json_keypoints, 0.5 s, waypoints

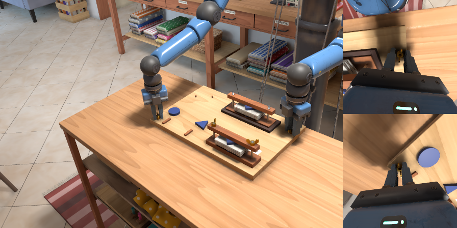R 617 -271 40, 0 0 -100, -84 54 0, 16. L 381 187 40, 0 0 -100, 30 96 0, 26. Base. Camera 1324 639 837, -53 -62 -57, -71 70 -10
{"right": {"points": [617.0, -270.9, 160.5, 632.1, -280.6, 40.5, 602.0, -261.2, 40.5]}, "left": {"points": [380.0, 186.2, 159.9, 387.4, 208.5, 40.0, 373.8, 164.5, 39.9]}, "base": [0.0, 0.0, 0.000]}

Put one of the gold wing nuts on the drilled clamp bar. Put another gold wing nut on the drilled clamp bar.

{"right": {"points": [617.6, -270.9, 159.8, 628.7, -278.0, 39.8, 606.6, -263.8, 39.8]}, "left": {"points": [379.7, 186.4, 159.8, 384.3, 199.4, 39.8, 376.3, 173.9, 39.7]}, "base": [0.1, 0.0, 0.000]}
